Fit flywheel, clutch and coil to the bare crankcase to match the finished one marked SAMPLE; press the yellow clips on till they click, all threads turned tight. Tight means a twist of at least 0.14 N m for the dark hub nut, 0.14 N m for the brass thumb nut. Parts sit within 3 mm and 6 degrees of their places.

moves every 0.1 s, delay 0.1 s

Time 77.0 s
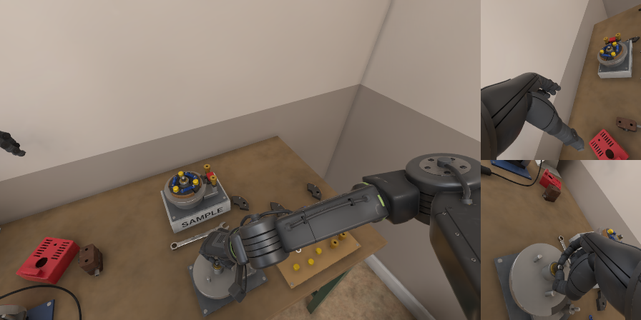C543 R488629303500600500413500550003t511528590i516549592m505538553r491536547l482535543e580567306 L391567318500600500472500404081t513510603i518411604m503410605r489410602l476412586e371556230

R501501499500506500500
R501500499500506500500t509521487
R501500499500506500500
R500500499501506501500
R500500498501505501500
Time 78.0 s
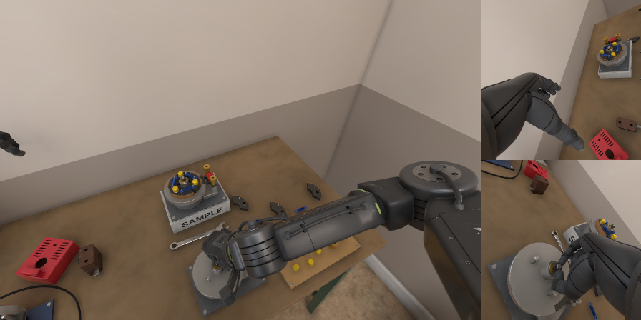C543 R488629304500600500422500563003t512528591i516549592m505538553r491536547l482535543e579570306 L391567318500600500472500404081t513510603i518411604m503410605r489410602l476412586e371556230

R500501497500516500500
R499500497500515500500
R498500497500511500500
Ri504482487
hold
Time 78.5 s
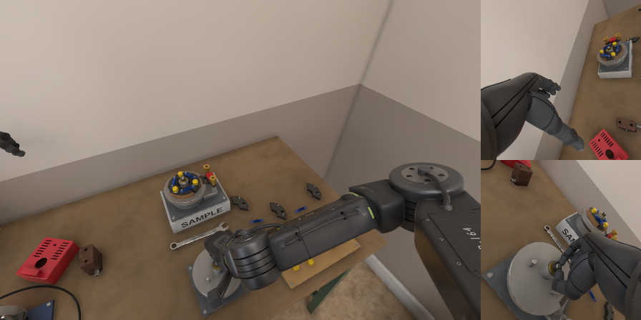C543 R488629304500600500436500577003t512528590i516548592m505538553r491536547l482535543e575572306 L391567318500600500472500404081t513510603i518411604m503410605r489410602l476412586e371556230

R498500497
hold
hold
R500499499
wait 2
Rt509521486i504483488
R501499499
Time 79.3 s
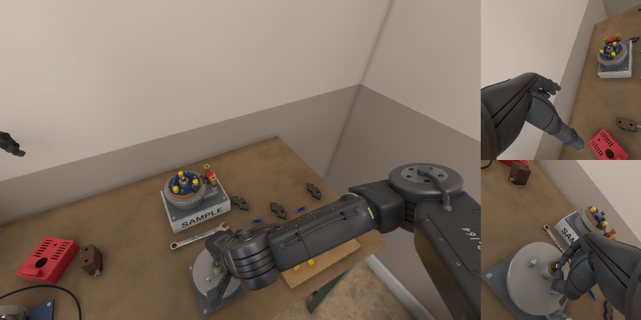C543 R488629304500600500437500577002t513528591i515548592m505538553r491536547l482535543e576572306 L391567318500600500472500404081t513510603i518411604m503410605r489410602l476412586e371556230

hold
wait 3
Rt504512494i502491495
Rt499500500i500499500
Rt500499500i500501500
Rt500498500i499502500
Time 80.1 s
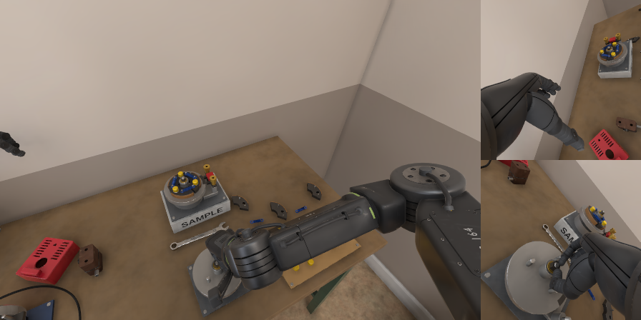C543 R489629304500600500437500577003t515527591i516547592m505538553r491536547l482535543e576572306 L391567318500600500472500404081t513510603i518411604m503410605r489410602l476412586e371556230

R500500498t501497500i499502500
Rt501497500i499503500
Rt500495500i499506499m500499503r500498502l500500502
Rt500498499m500500505r500498503l500499502
Rt500501500i500503500m500500505r500499505l500498505
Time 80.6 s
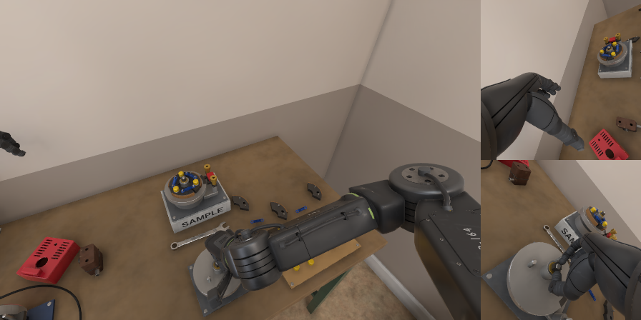C543 R488629304500600500437500577011t515522591i515553591m505537555r491535548l482535544e576572306 L391567318500600500472500404081t513510603i518411604m503410605r489410602l476412586e372556230

Rt500502500m500500505r500499504l500499503
Rm500499504
Rm500499504r500500502l501500501
Rr500500502l501500501
hold
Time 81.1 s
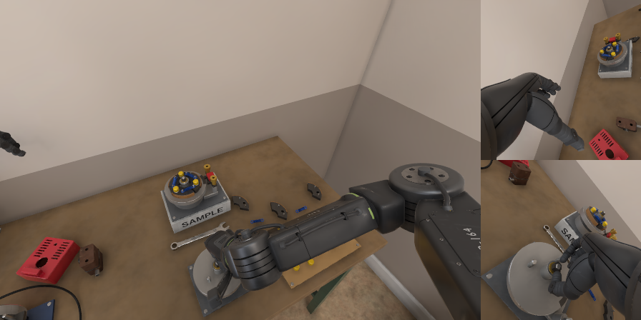C543 R489629304500600500437500577010t515524591i515555592m505536562r492534553l482533547e576572306 L391567318500600500472500404081t513510603i518411604m503410605r489410602l476412586e372556230

Rr500500502l500500501
Rl500500501
Rl500500501
Rl500500501
R501499499
R499496498e496496502
R498492497e494488505
R498486497e492479507
R500481498e493470508
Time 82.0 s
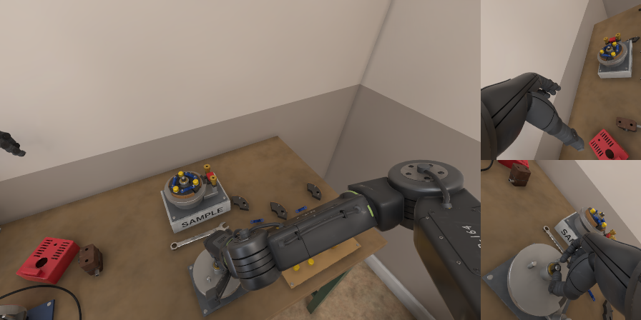C543 R488627304500600500437500577009t515524591i515555592m505536562r492534555l482533549e575569308 L391567318500600500472500404081t513510603i518411604m503410605r489410602l476412586e372556230

R501479498e493467507
R501479499e493466506
R501485499e496475504
Re497486502
hold
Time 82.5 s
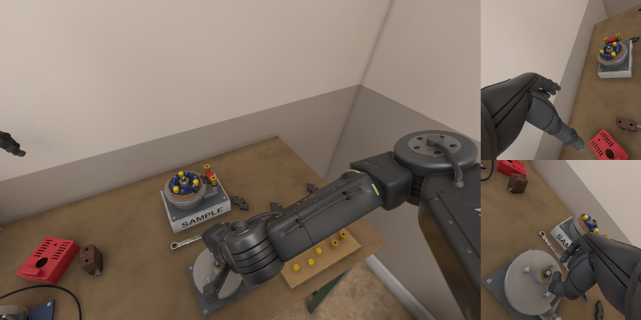C543 R488620304500600500437500577009t515524591i515555592m505536563r492534555l482533549e573558310 L391568318500600500472500404081t513510603i518411604m503410605r489410602l476412586e372556230

hold
hold
R501503499500491500500
R501506499500482500500
R501509499500474500500
R501510499500471500500e513490497
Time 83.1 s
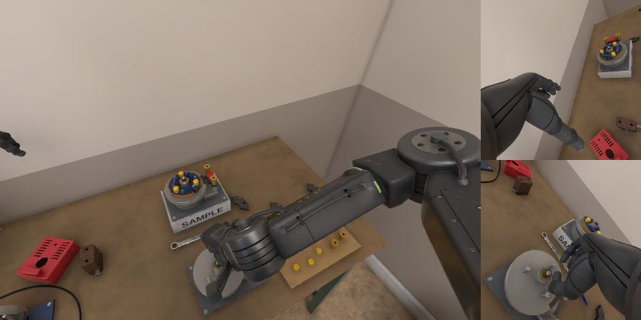C543 R488621303500600500430500572009t515524591i515555592m505536563r492534555l482533549e574557310 L391568318500600500472500404081t513510603i518411604m503410605r489410602l476412586e372556230

R501511499500469501500e508485498
R501511500500468501500
R501511499500467501500
R500511499500468500500
R500510499500469500500
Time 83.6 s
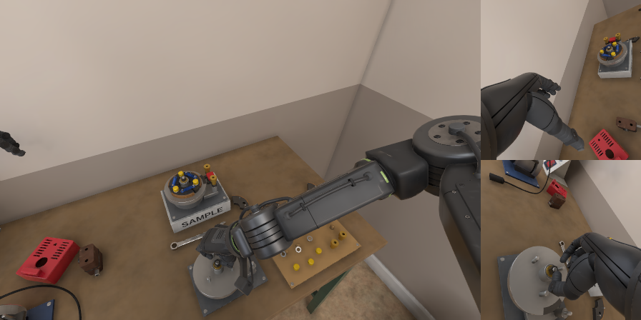C543 R488626303500600500406500534009t515524591i515555592m505536563r492534555l482533549e577551309 L391567318500600500472500404081t513510603i518411604m503410605r489410602l476412586e372556230

R500509500500473500500
R501506500500482501500
R501503501500491501500
R502500500
R502499499500499500500
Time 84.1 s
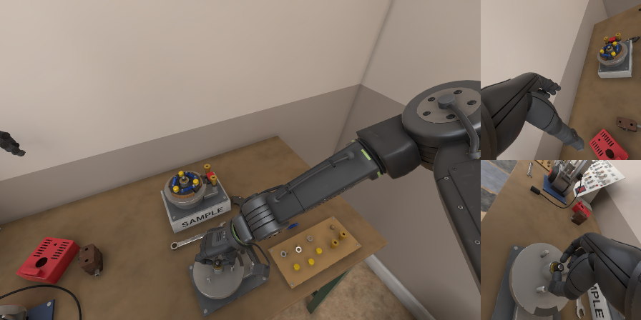C543 R488630303500600500400500501009t515524591i515555592m505536563r492534555l482533549e570540310 L391567318500600500472500404081t513510603i518411604m503410605r489410602l476412586e372556230

hold
hold
R500500498
hold
hold
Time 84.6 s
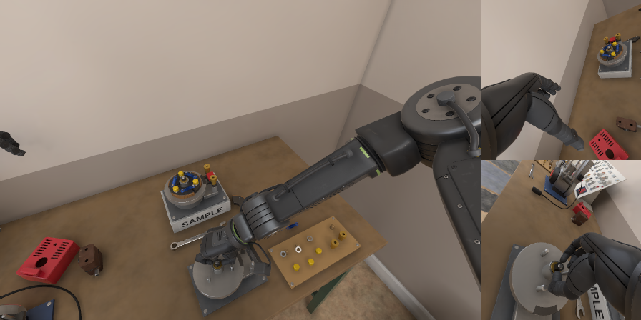C543 R487629303500600500400500500009t515524591i515555592m505536563r492534555l482533549e569539310 L391567318500600500472500404081t513510603i518411604m503410605r489410602l476412586e372556230

hold
hold
Rt500505500i500495500
hold
Ri501495500
Rt500497500i501495500
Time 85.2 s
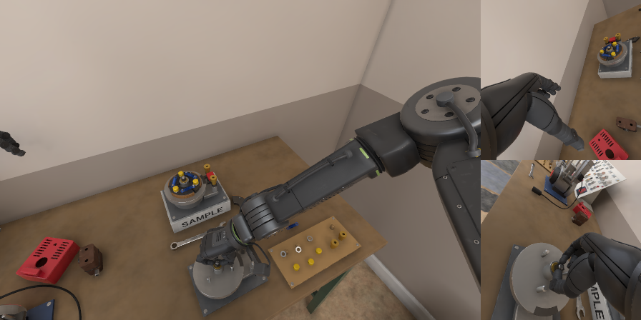C543 R487630303500600500400500500004t515527591i515551592m505536562r492534555l482533549e569539310 L391567318500600500472500404081t513510603i518411604m503410605r489410602l476412586e372556230

Rt500497499i500499499
Rt501506496i501493495m500500499r500500499
Rt502515492i503486490m500500497r500500497l501500498
Rt502519489i504482488
Rt502518490m500500497
Rt502519489i504481487m500500497r500500498l500500498
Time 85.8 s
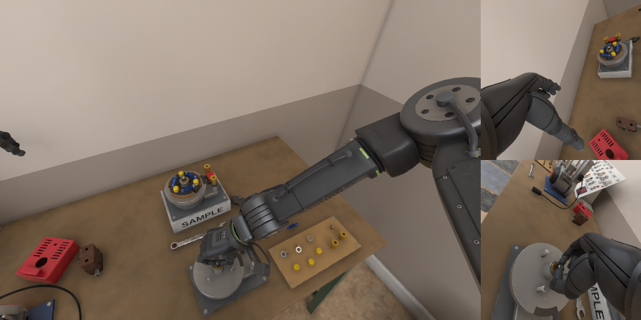C543 R487630303500600500400500500003t515528590i515549591m505536560r492534553l482533548e569539310 L392567318500600500472500404081t513510603i518411604m503410605r489410602l476412586e372556230

Rr500500498
Rm500500497r500500498l500500498
Rr500500498l501501498
hold
Rm500500498r500500498l500501498
hold
R501500498500501500500
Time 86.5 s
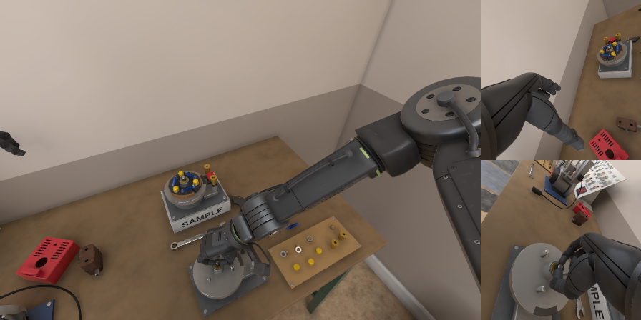C543 R487629303500600500400500500002t515528590i516549592m506537555r492534549l482534544e569539310 L391567318500600500472500404081t513510603i518411604m503410605r489410602l476412586e372556230

R501500498500505500500m500501498r500501499l500501499
R501500498500510500500
R501500499500515500500
R501500499500517500500
R501500499500517500500r500501499
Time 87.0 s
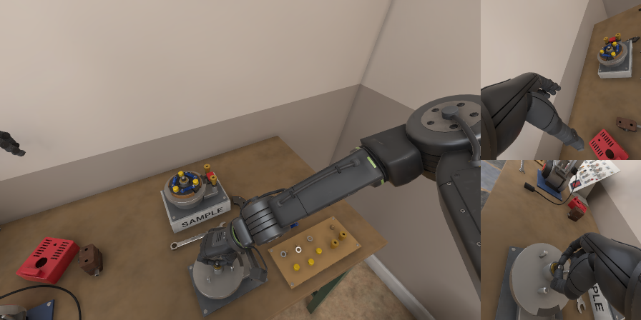C543 R487629303500600500401500514003t514528590i516549592m506538553r492535548l482535543e574548309 L391567318500600500472500404081t513510603i518411604m503410605r489410602l476412586e372556230

R502500500500517500500
R502500500500518500500
R502500500500518501500
R502500500500518501500e503517498
R502500500500517500500
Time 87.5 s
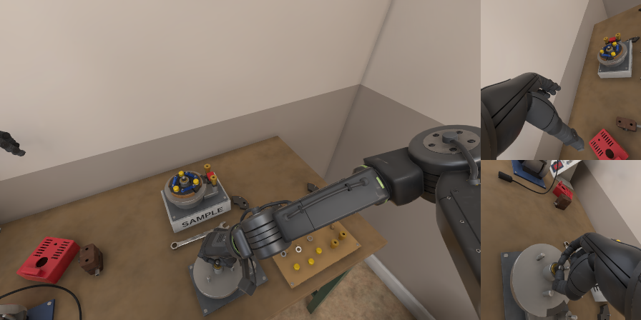C543 R488629303500600500407500538003t511528590i516549592m506538552r492535547l482535543e578557308 L392567318501600500472500404081t513510603i518411604m503410605r489410602l476412586e372556230

R502500501500517500500
R502500501500517500500t507519488r499501500
R502500501500514500500
R502500501500511500500
R502500501500508500500
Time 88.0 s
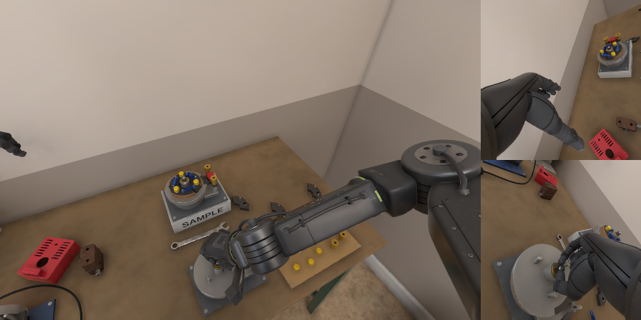C543 R488630303500600500417500556003t510528590i516549592m506538552r491536547l482535543e578562308 L392568318501600500472500404081t513510603i518411604m503410605r489410602l476412586e372556230

R502500501500507500500
R502500501501506500500t509520488
R502500501501506500500
R502500501500506500500
R502501501500507500500
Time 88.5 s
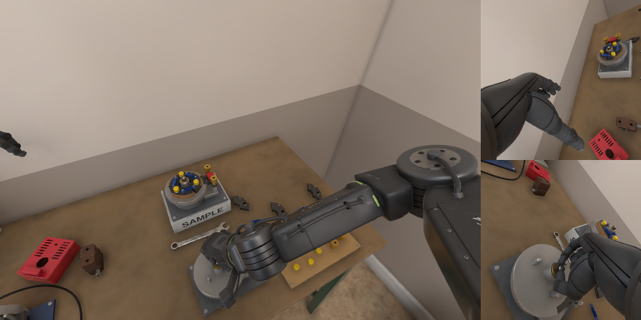C543 R488630303499600500422499563003t510528590i516549592m506538552r491536547l482535543e577565308 L392568318500600500472500404081t513510603i518411604m503410605r489410602l476412586e372556230

R502501501500507500500t510520487
R501500499500499500500
hold
hold
hold
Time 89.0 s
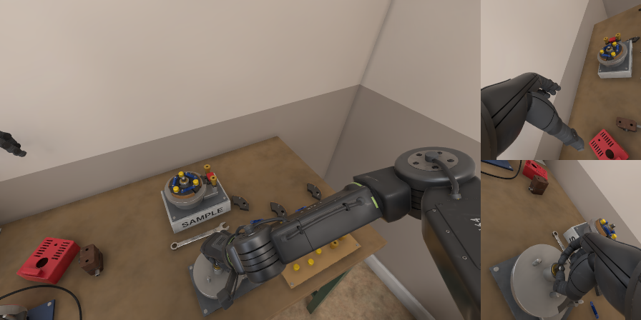C543 R487630303499600500423500563003t510527591i516549592m506538552r491536547l482535543e576565308 L392568318500600500472500404081t513510603i518411604m503410605r489410602l476412586e372556230

hold
Rt508516491i502485490
Rt503506497i500494497
Rt500499500i500501500
Rt500498500
Rt500498500i500502500
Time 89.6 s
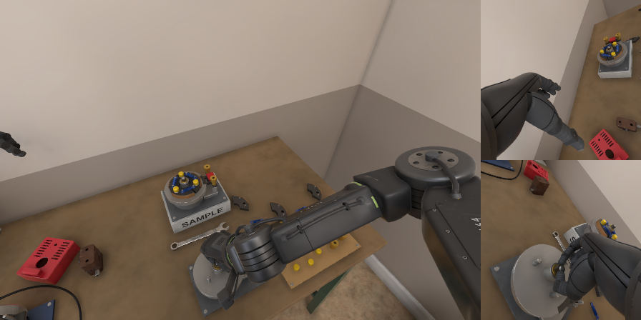C543 R487630303499600500422500563004t510527590i516549592m506538552r491536547l482535543e576565308 L391568318500600500472500404081t513510603i518411604m503410605r489410602l476412586e372556230

Rt501497500i500503500
Rt500496500i500505500
Rt502498500m500499503r500499502l500499502
Rt503500500i499502500m500500505r500498503
Rt503501500m500500506r500498505l501498504
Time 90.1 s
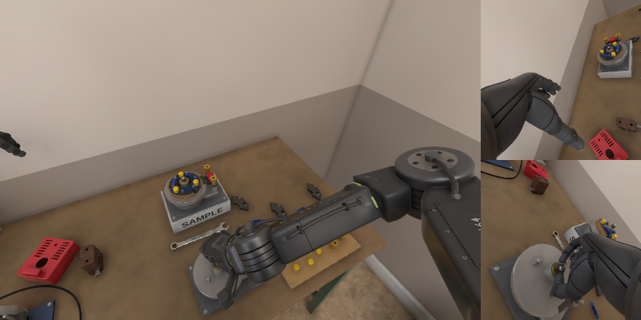C543 R487630303500600500423500563011t511522590i516555592m506537554r491535548l482535544e576565308 L391568318500600500472500404081t513510603i518411604m503410605r489410602l476412586e372556230

Rt503501500m500500505r500500504l500499502
R501499500m500500504r500500502l501498503
Rm500500503r500500502l501499502
Ri499500500m500500502l501499502
Rr500500502
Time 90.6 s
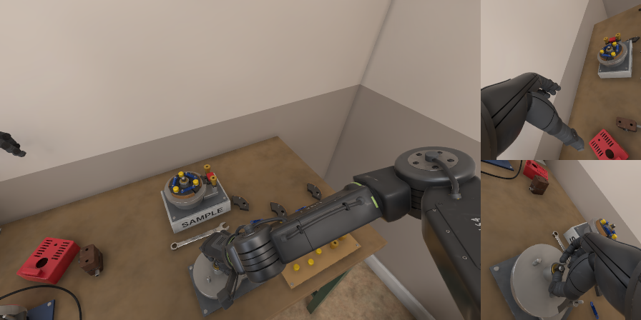C543 R487630303500600500423500563010t514524590i515555592m506537561r491534553l482532548e576565308 L391568318500600500472500404081t513510603i518411604m503410605r489410602l476412586e372556230

Rr500500502l500500501
Rm500500501
R501500499500495500500
R501500499500487500500l500501501
R502500499500479500500
R502499499500474500500e504477501
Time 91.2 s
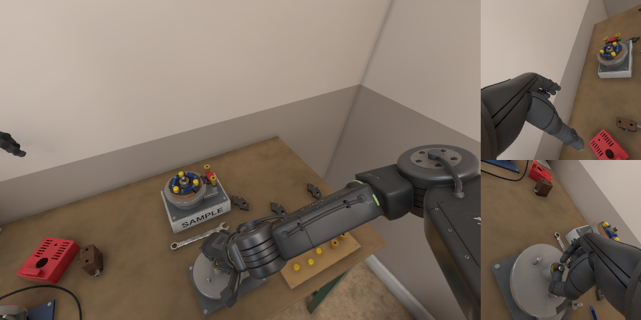C543 R487630303500600500416500554010t514524590i514555592m506537562r491534555l482533550e578563308 L391568318500600500472500404081t513510603i518411604m503410605r489410602l476412586e372556230

R501499500500472500500
R501499500500472500500
R501499499500477500500
hold
hold
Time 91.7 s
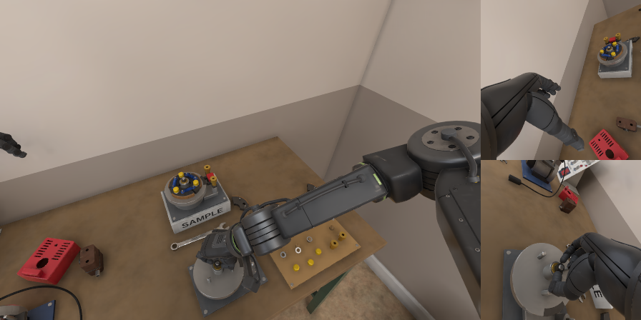C543 R488630303500600500403500522010t514524590i514555592m506537563r491534555l482533550e577554309 L391568318500600500472500404081t513510603i518411604m503410605r489410602l476412586e372556230

hold
hold
R501500499t500503500i500497500
Rt500505500i501494500
hold
Ri501494500
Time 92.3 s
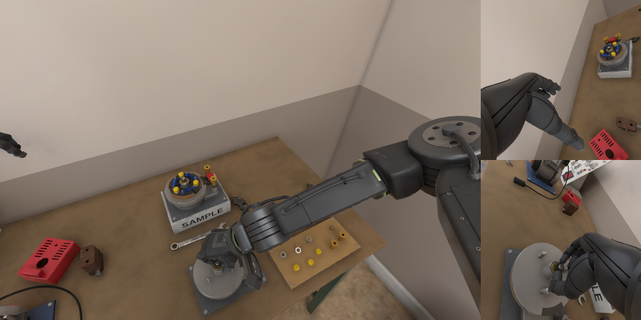C543 R488630303500600500402500520005t514527591i515551592m506537563r491534555l482533550e576552309 L391568318500600500472500404081t513510603i518411604m503410605r489410602l476412586e372556230

Rt500501499i500496498
Rt501509495i502489493m500500498r500500498l500500498
Rt502516490i504483487m500500497
Rt502518489i504482486r500500497l501500498
Rt503520488i505480486m500500497l501501498
Rr500500498
Rm500500497r500500498l500500498
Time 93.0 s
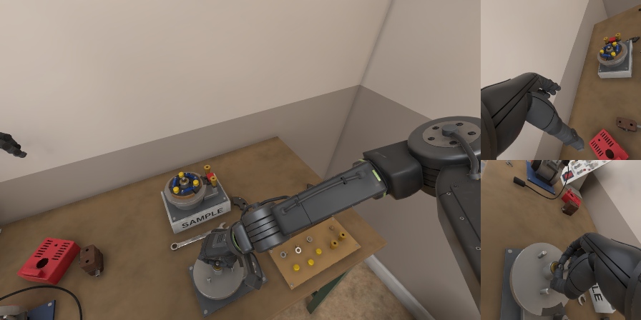C543 R488630303500600500402500520002t514528590i515549592m506537558r491534552l482534547e577552309 L391568318500600500472500404081t513510603i518411604m503410605r489410602l476412586e372556230

Ri505480485r500500498l500500498
hold
Rm500500498r500500498l500500498
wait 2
R501500499500503500500m500500498r500501498l500501499
R501500499500507500500
R502500499500510500500
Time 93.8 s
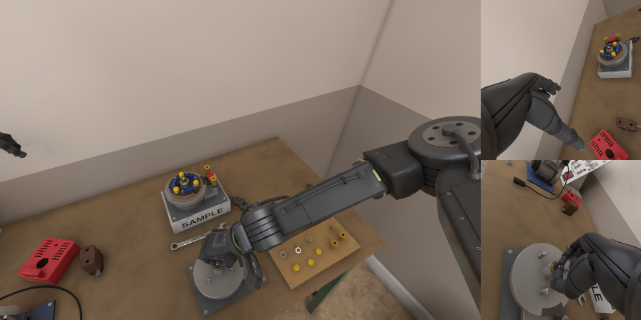C543 R488630303500600500402500522002t514528590i515549592m506537554r492535548l482534544e577553309 L391568318500600500472500404081t513510603i518411604m503410605r489410602l476412586e372556230

R502500499500511500500
R502500500500511500500e502510499
R502500500500511500500
R502500500501512500500
R502500500501512500500
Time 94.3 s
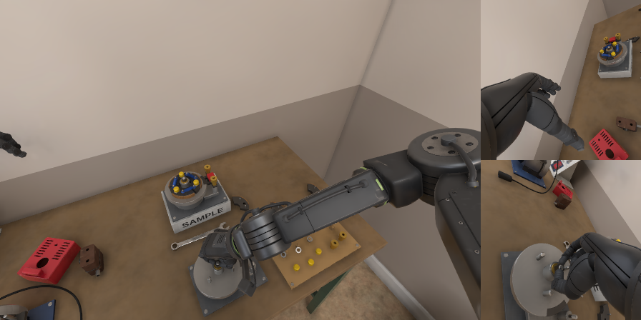C543 R488630303500600500406500535002t513528590i515549592m506537553r492535548l482535543e578557308 L392568318501600500472500404081t513510603i518411604m503410605r489410602l476412586e372556230

R502500500500510500500
R502500500500507500500
R502500500500505500500
R502500500500504500500
R502500501500505501500
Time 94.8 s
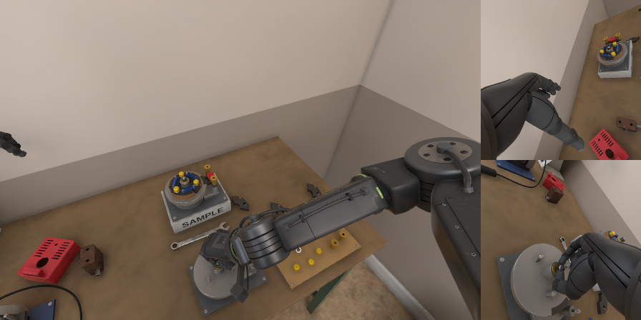C543 R488630303500600500411500546002t512528590i515550593m506537553r492535548l482535543e578561308 L392568318501600500472500404081t513510603i518411604m503410605r489410602l476412586e372556230

R502500501500505500500
R502500501500505500500
R502500501500504500500
R502500501500504500500
R503500501501504500500t508520487m500501499r500501499
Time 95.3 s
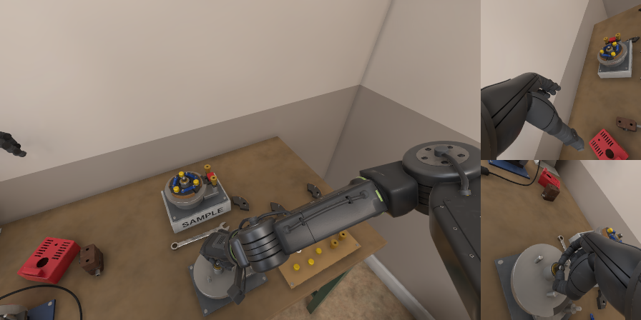C543 R488630303500600500414500551003t511528590i515549593m506537553r492535548l482535543e578562308 L392568318501600500472500404081t513510603i518411604m503410605r489410602l476412586e372556230

R503500501501505500500
R503500501500505500500
R502500501500505500500
R502500501500505500500
R502500499500499500500
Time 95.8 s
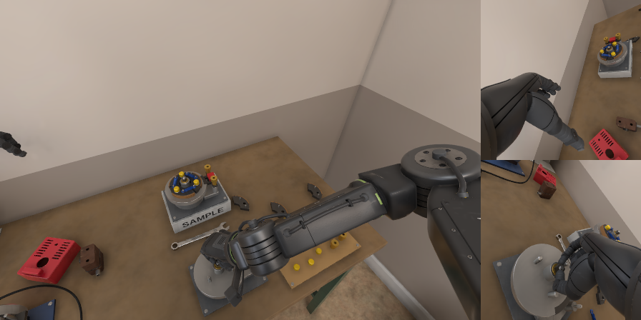C543 R488630303500600500417500556003t511528590i516549593m506538552r492536547l482535543e578564308 L392568318501600500472500404081t513510603i518411604m503410605r489410602l476412586e372556230

R502500499500498500500
hold
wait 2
R501499499500500500500
Rt509520487
hold
